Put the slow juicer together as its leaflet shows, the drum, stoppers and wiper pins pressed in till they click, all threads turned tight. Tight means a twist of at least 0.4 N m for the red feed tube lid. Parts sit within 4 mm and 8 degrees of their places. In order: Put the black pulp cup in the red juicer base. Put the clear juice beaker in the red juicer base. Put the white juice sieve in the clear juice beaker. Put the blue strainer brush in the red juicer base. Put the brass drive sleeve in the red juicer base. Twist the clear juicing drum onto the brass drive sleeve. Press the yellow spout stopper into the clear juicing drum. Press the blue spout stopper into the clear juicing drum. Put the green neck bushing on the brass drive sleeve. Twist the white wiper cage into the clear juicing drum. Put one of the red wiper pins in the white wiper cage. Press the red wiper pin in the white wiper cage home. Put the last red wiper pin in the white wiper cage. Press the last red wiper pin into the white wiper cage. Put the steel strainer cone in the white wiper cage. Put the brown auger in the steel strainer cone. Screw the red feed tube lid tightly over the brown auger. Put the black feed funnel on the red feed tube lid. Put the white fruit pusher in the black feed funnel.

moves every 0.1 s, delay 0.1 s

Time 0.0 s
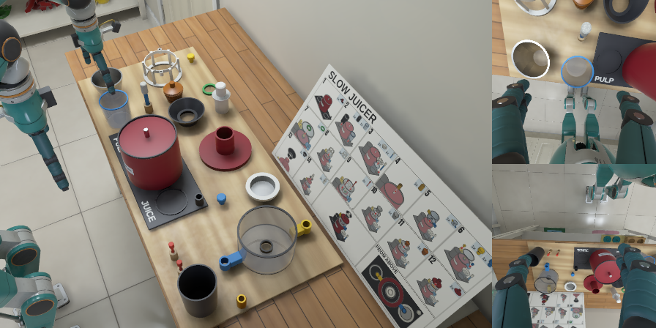C551 R414658384500600501448499585126t500425646i512574647m488574647e382622319 L403704495500600499553499415126t500575645i512426647m488426647e342660535

hold
R499497500e495495500 L500496500
R498489499501500499500e487482501 L500487500501500499500e499493498
R497479499e480469502 L499477500e497485495
R497473499500500499500e477462505 L499471499500500499500e495478493
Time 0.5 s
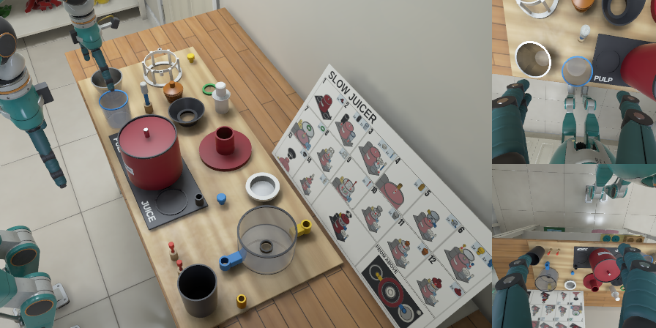C551 R414653383501600502448499585126t500425646i512574647m488574647e377614320 L403698495501600500553500415126t500575645i512426647m488426647e342657534

R498472499500500499500e478462507 L499471499500500499500e495476492
R499476499e481466506 L499476500e494478491
R499480500e483467505 L500480500e493478490
R500483501e485467507 L500483500e492478488
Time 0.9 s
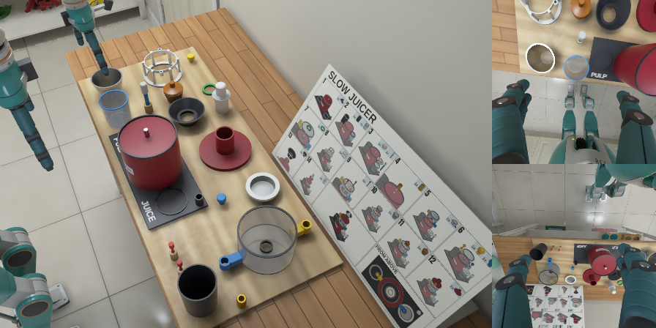C551 R413641383502600502448500585126t500425646i512574647m488574647e368598323 L402686495502600500553499415126t500575645i512426647m488426647e339646530

R502485502e490469507 L500487500e492480486
R504492503500500501500e497475508 L501496501500500501500e493486485
R505502503499500502500e503487507 L502506501499500502500e498497490
R504505502 L502508500499500502500
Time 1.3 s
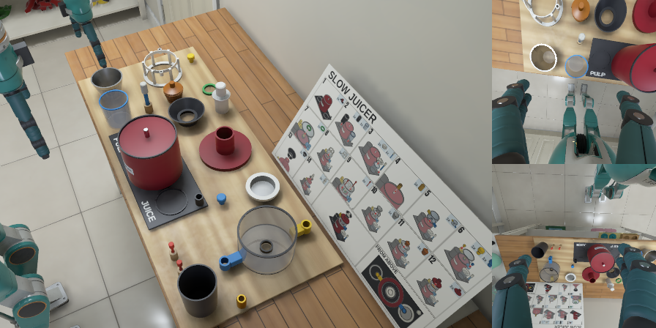C551 R414638384500600500448500585126t500425646i512574647m488574647e366587326 L403684495500600499553499415126t500575645i512426647m488426647e336640524

hold
hold
hold
R499499499 B501499500
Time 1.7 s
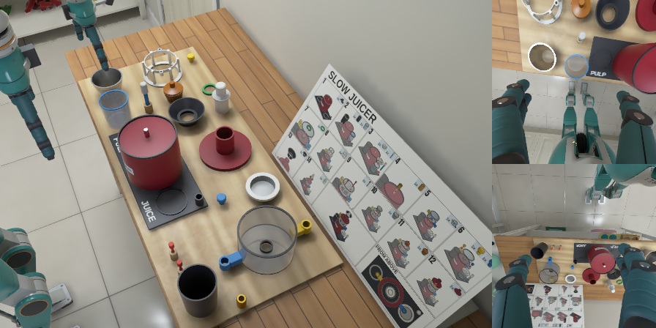C551 R414638384500600500448500585126t500425646i512574647m488574647e367588326 L403684495500600499553500415126t500575645i512426647m488426647e337641524

B507496498
B517489495
B527481493
B536475491
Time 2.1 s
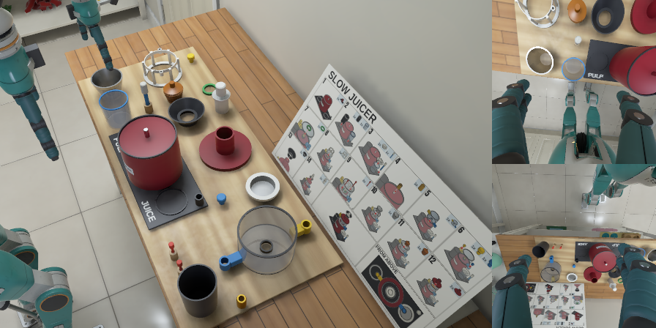C551 R421638382501600500449500586126t500425646i512574647m488574647e374588325 L411684493500600499552499415126t500575645i512426647m488426647e346641523

B543471488
B547468487
B548467487
L500500500 B546469488
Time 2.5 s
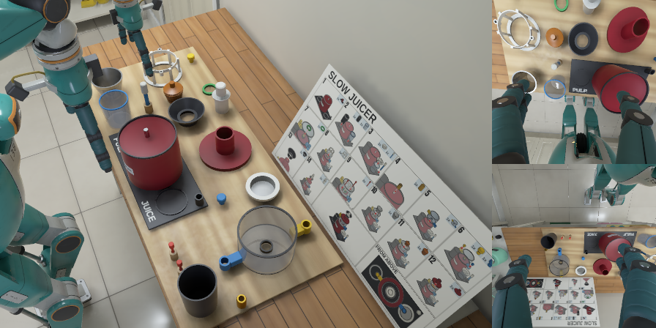C551 R445638377500600500452500588126t500425646i512574647m488574647e395588322 L439684488500600499549500413126t500575645i512426647m488426647e375641520

B541472489
B534477491
R497498500500500500500 B525483493
B514491496
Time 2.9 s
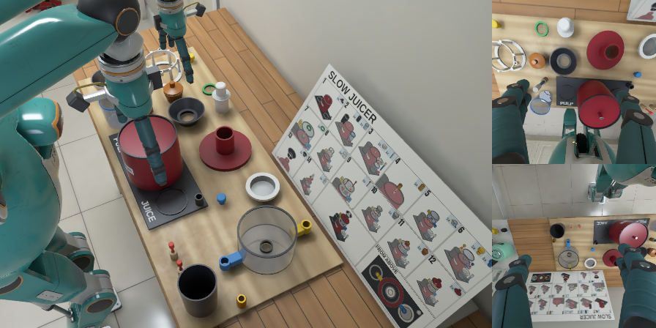C551 R464638371500600501455499589126t500425646i512574647m488574647e411588318 L461684483499600499546500411126t500575645i512426647m488426647e397641518

R496499501
hold
hold
hold
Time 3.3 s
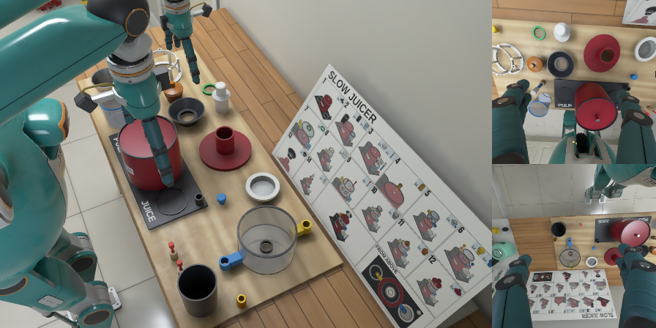C551 R463638372500600501455500589126t500425646i512574647m488574647e412588318 L461684483500600499546499411126t500575645i512426647m488426647e398641518

hold
hold
hold
hold
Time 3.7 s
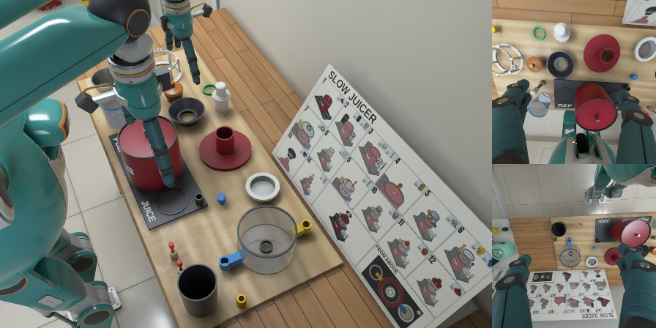C551 R464638371500600501455499589126t500425646i512574647m488574647e412588318 L461684483500600499546500411126t500575645i512426647m488426647e398641518

hold
hold
Rt500499499i500501499m500501499
Rt500493496i500508496m500508496
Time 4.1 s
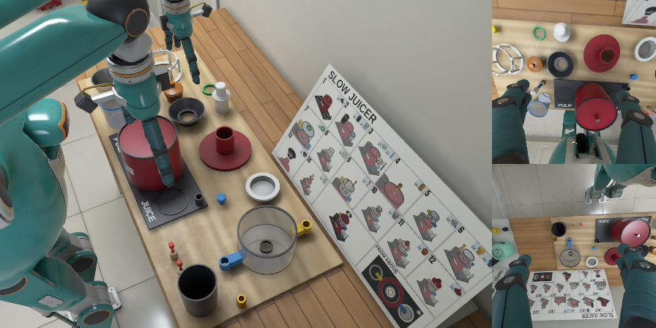C551 R464638371500600501455499589126t500425645i512574647m488574647e412588318 L462684483500600499546500411126t500575645i512426647m488426647e398641518

Rt500483490i500518491m500518491
Rt500477484i500524485m500524485
Rt500479483i500522485m500522485
Rt500487488
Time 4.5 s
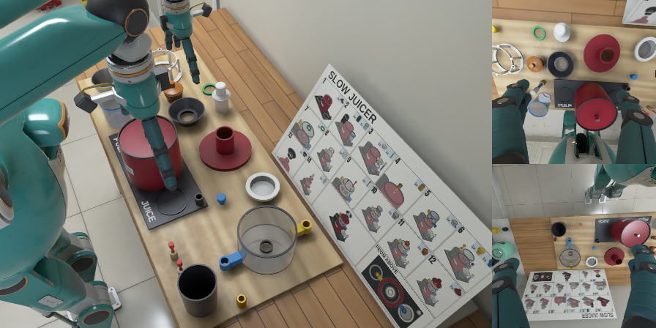C551 R464638371500600501455499589126t500404632i512595634m488595634e412588318 L461684483500600499546500411126t500575645i512426647m488426647e398641518

hold
hold
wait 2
R501500497
R502501493500499499500
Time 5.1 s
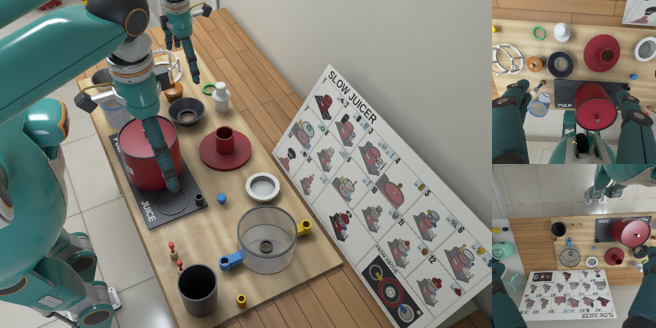C551 R464638371500600501455499589126t500398626i512602629m488602629e412588318 L461684483500600499546500411126t500575645i512426647m488426647e398641518

R504503487501499499500e497504490
R506504481501499498500e496506487
R508506477501497498500e496509483
R509510474502496499500e497513480
